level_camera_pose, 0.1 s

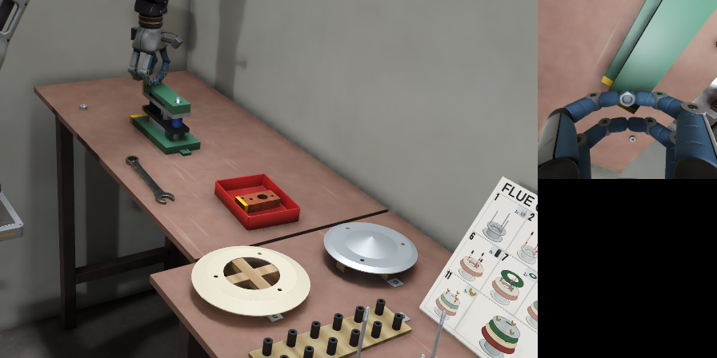R -243 670 1811, 0 100 0, -39 0 -92, 17, tips 19 -17 131, 18 16 131, -18 7 127, -18 -7 128. Camera 1650, 5 45 89, 99 -10 0
R439667703500600500461500408017t500500500i500500500m500500500r500500500

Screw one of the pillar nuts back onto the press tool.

R439667703500600500467500406026t500494500i500505499m500508501r500492501
